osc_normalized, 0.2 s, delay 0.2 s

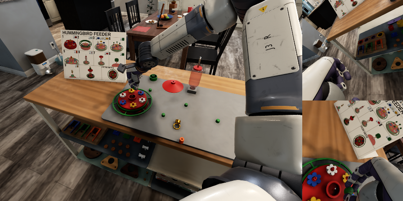R 620 -273 126, -1 -1 -100, 100 5 -1, 8, tips 16 33 124, 24 57 125, 6 56 125, -10 43 56, -22 42 51. L 450 340 76, 8 -4 -100, -90 42 -9, 23, tips 17 -20 106, 16 -73 108, 6 -44 74, -10 -40 66, -21 -39 59. Base. Head -33 44. Camera 119 -45 548, 61 -39 -69, -54 -84 0

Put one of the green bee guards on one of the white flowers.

[0.073, 0.074, -0.068, 0.004, 0.000, 0.024, 1.00, 0.000, 0.000, 0.000, 0.000, 0.000, 0.000, 0.000, 0.000, 0.000, 0.000, 0.000, 0.000, 0.000, 0.000, 0.000, 0.000, 0.000, 0.000, 0.000, 0.000, 0.000, 0.51, 0.000, 0.000, 0.000, 0.000, 0.000, 0.000, 0.000, 0.000, 0.000, 0.000, 0.000, 0.000, 0.000, 0.000, 0.000, 0.000, 0.000, 0.000, 0.000, 0.000]
